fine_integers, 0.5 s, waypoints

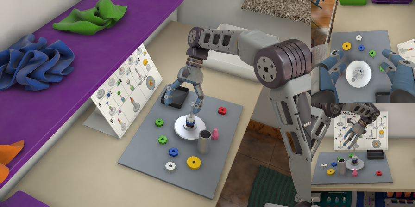R 726 -367 1028, 15 59 -79, 97 -24 0, 92, tips 18 -54 147, 18 54 147, -18 54 147, -18 -55 147. Base. Camera 669 422 1821, 14 -69 -71, -98 -19 -1
72642,-36654,102834,-20878,-16328,-7079,9250,1831,-5435,14672,1842,5414,14672,-1842,5415,14698,-1842,-5457,14683,0,0,0

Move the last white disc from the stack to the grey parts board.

69430,-39182,104406,-20844,-16316,-7055,9300,1832,-5376,14668,1842,5404,14659,-1842,5449,14695,-1842,-5483,14706,4,8,-1
